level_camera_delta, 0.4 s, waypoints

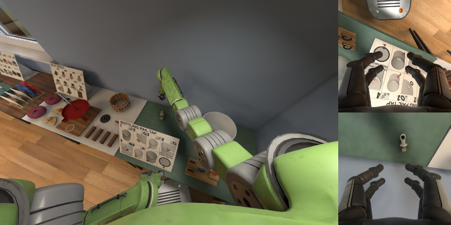R -18 655 605, 3 98 20, -99 0 15, 47, tips 18 -32 147, 18 31 147, -18 31 147, -18 -32 147. L -87 693 68, -3 95 31, -100 0 -10, 53, tips 18 34 146, 18 -34 147, -18 -34 147, -18 34 147. Base. Camera 903, 0 82 58, 100 0 0

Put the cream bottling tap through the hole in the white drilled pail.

R500499498500500500499i500500500m500500500r500500500 L499499497500500500501t500500500i500499500m500499500r500500500 B522485525
